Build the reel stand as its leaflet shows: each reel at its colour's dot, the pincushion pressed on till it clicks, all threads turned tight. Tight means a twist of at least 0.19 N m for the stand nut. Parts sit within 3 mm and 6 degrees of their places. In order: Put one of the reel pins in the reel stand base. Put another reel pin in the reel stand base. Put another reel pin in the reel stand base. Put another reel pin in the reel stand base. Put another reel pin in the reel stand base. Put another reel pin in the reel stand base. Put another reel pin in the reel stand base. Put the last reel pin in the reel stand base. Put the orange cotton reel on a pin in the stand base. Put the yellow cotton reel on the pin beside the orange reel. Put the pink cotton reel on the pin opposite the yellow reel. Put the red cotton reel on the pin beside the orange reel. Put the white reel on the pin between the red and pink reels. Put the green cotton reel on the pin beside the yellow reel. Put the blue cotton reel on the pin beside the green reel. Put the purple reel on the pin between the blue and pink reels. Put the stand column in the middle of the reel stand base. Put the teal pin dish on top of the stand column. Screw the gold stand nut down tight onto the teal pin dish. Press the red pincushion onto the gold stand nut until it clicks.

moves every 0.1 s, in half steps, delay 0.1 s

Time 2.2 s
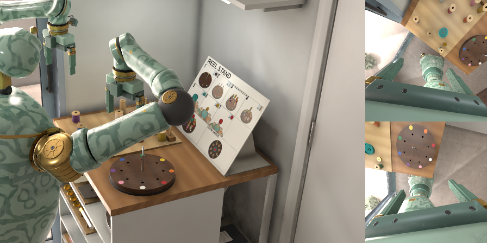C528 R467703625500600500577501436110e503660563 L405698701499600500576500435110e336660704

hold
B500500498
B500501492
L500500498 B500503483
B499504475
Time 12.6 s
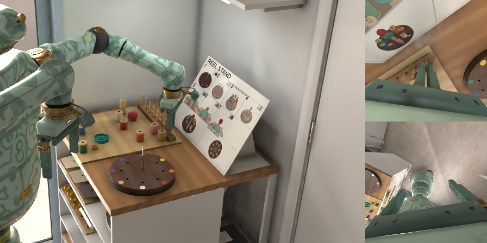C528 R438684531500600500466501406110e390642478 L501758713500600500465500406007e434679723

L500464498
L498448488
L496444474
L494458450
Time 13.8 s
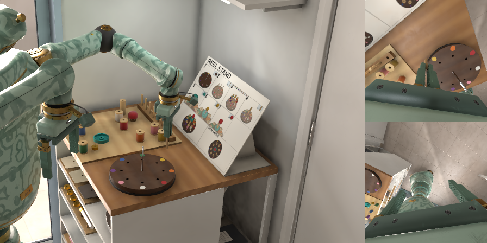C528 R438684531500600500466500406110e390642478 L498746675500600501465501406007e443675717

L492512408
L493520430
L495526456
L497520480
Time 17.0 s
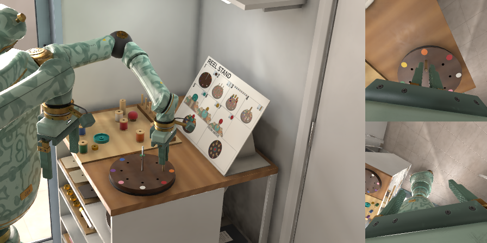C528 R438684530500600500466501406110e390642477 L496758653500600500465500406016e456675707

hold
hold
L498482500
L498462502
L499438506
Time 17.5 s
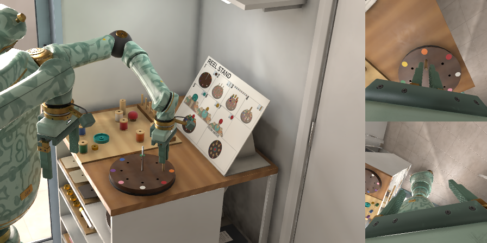C528 R438684530500600500466501406110e390642477 L496755653501600500465500406016e455675707

L498424516500500500508
L500432538
L501452562
L501476587
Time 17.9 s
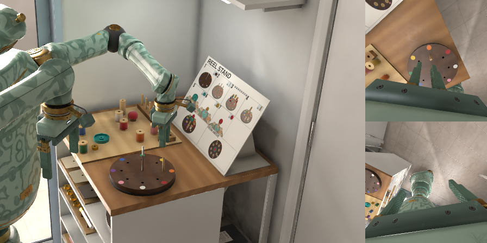C528 R438684530500600501466501406110e390642477 L496741661501600500465500406024e448672714

L501496601500500502500
L502508609
L502510607
L502510607
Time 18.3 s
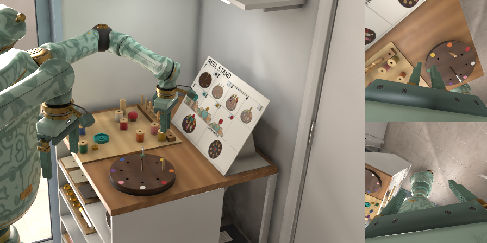C528 R438684531500600501466501406110e390642477 L497741683500600499465499406024e436676722

L500512609
L500512609
L502512607
L503512601
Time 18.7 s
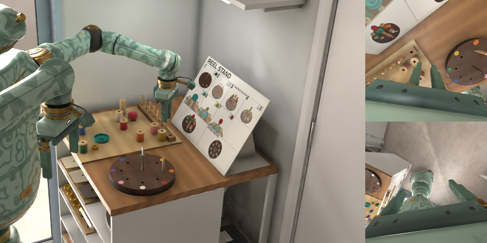C528 R438684531500600501466501406110e390642477 L497743703500600499465499406024e430678725

L502514591
L502518568
L501522546
L501516520
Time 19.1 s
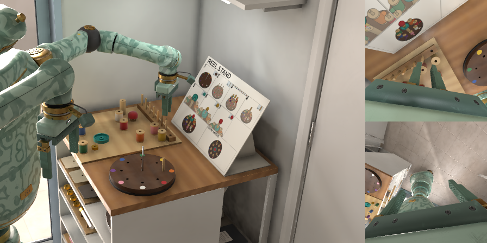C528 R438684531500600501466501406110e390642477 L497747720500600499465499406024e427679726

L501508506502500500500
L500504500
hold
hold
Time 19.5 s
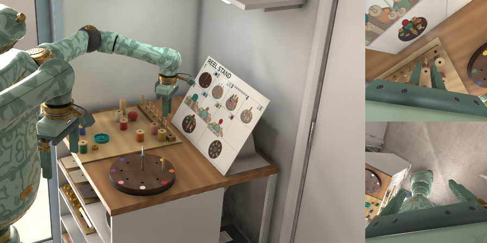C528 R438684530500600501466501406110e390642477 L497749722500600500465500406024e427679726

hold
hold
L500510498
L500522500
L500532500
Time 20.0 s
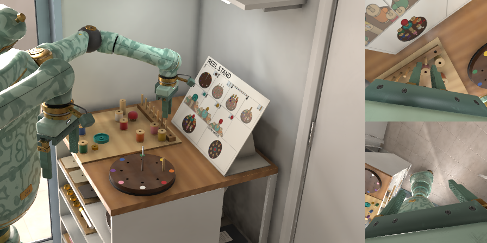C528 R438684530500600500466501406110e390642478 L497751722500600500465500406024e428679726

L500536502
L498530502
L500520500
L500512498
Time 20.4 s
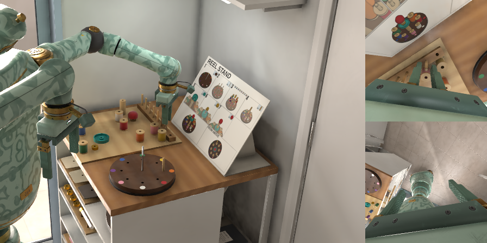C528 R438684531500600500466501406110e390642477 L497757722500600500465500406024e429679725

hold
hold
L498498500500500500476
hold
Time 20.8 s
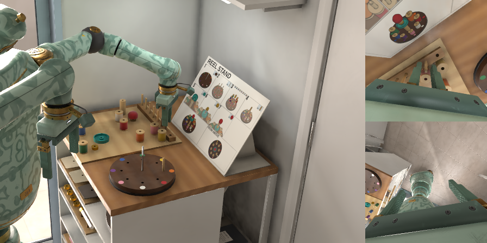C528 R438684531500600500466501406110e390642477 L497758722500600500465500406023e430679725

hold
L500498500
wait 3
L500484500
L500464498
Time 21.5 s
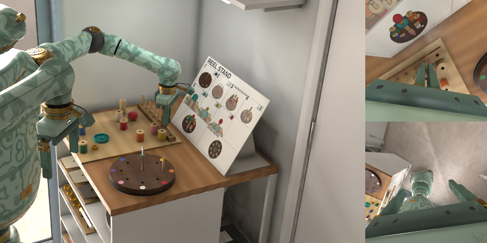C528 R438684531500600500466501406110e390642477 L497758722500600500465500406007e430679725

L497444490
L495434479
L495442454
L493462430
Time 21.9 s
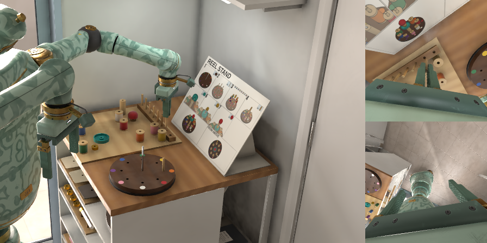C528 R438684531500600500466501406110e390642477 L497748720500600500465500406007e427679726

L492478410
L493484398
L492488396
L490490394
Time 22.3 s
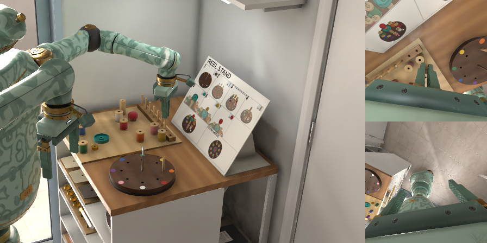C528 R438684531500600500466500406110e390642478 L496742702500600501465501406007e429678726

L492490392498500500500
L492490394
L490490394e551486474
L490488394
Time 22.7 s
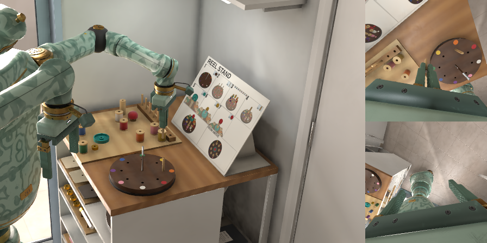C528 R438684531500600500466500406110e390642478 L494740680500600501465501406007e437677722

L492486394
L492492396
L493500398
L492514406
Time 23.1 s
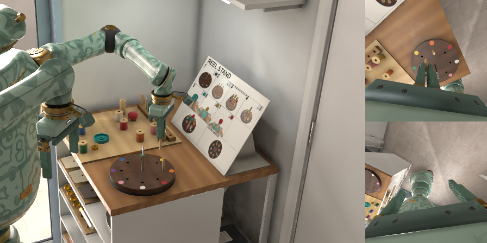C528 R438684530500600500466500406110e390642478 L493738658500600501465500406007e449673713

L493536428
L494554450e533508463
L498556476
L501550492
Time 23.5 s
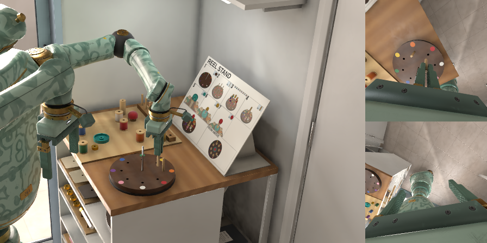C528 R438684530500600500466501406110e390642478 L491746641500600501465500406007e460674702

L500532500
L500514500
hold
hold
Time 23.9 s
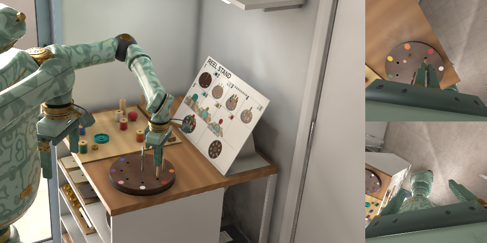C528 R438684531500600500466501406110e390642477 L492752640500600500465500406007e460676702

hold
hold
hold
L498500500
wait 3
L500502502
L500504502
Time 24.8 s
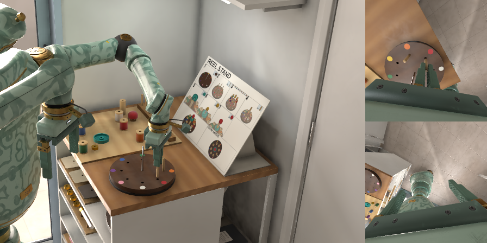C528 R438684530500600501466501406110e390642477 L491752640500600500465500406007e460676702

L500506502
L498508502
L498510500
L498510500
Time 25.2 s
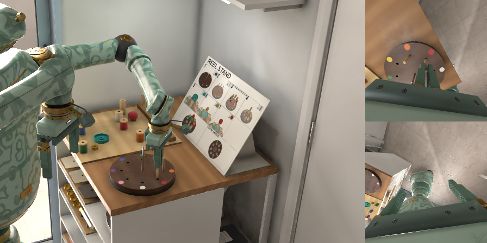C528 R438684530500600501466501406110e390642477 L492754641500600500465500406007e460677702

L500510500
L500510500
L500512500
L498512500
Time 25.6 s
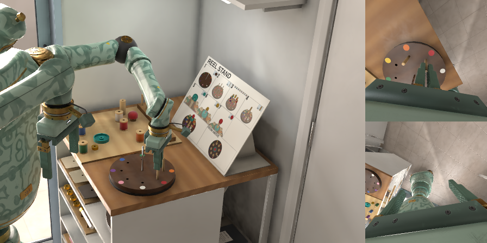C528 R438684530500600500466501406110e390642477 L492756641500600500465500406007e460678701

L498510500
L500510500
L500508500
hold
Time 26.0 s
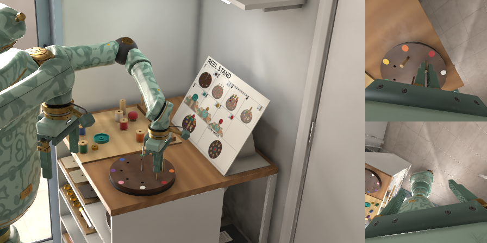C528 R438684530500600500466501406110e390642477 L492758641500600500465500406007e461679701

hold
L498500500
L498498500500500500510
L498498500500500500509
hold
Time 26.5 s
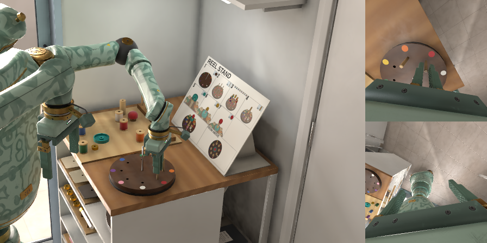C528 R438684530500600501466501406110e390642477 L492758641500600500465500406016e461679701

hold
hold
hold
L500482500
L500460502
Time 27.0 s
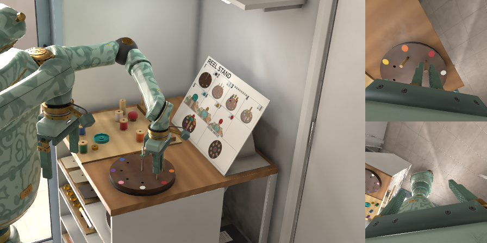C528 R438684530500600500466501406110e390642477 L491758641500600500465500406016e460679701

L499432504
L497414509
L500416528
L500436551500500502508
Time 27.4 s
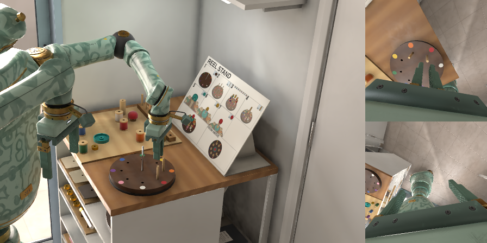C528 R438684530500600501466501406110e390642477 L492743642501600500465500406016e458674704

L502462579
L503486597
L502504609
L501512611
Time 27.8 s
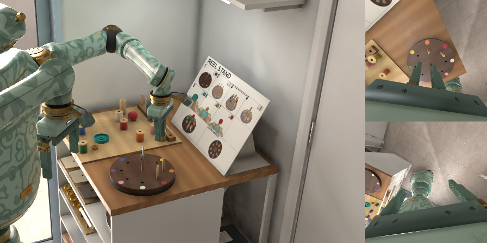C528 R438684531500600501466501406110e390642477 L492737659500600499465499406024e448673713

L501514611
L502512609
L502512609
L502512607
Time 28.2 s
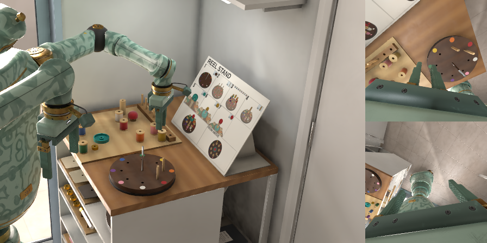C528 R438684530500600501466501406110e390642477 L492740683500600499465499406024e435676723

L502512609
L503514611e460512514
L500514609e467514511
L502512605e475510506
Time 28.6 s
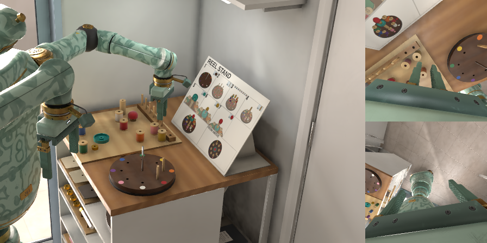C528 R438684530500600501466501406110e390642477 L493743706499600499465499406024e426678727

L502514603e482504503
L502516591502500498500e492504501
L501520571
L501522546
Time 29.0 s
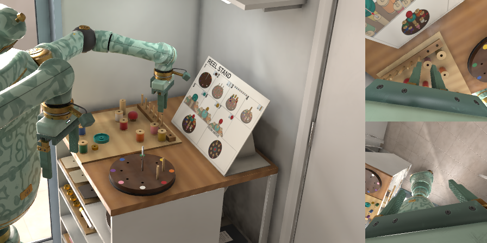C528 R438684531500600500466501406110e390642477 L493747727500600499465499406024e422680728

L501518522
L501508506502500500500
L500502500
hold
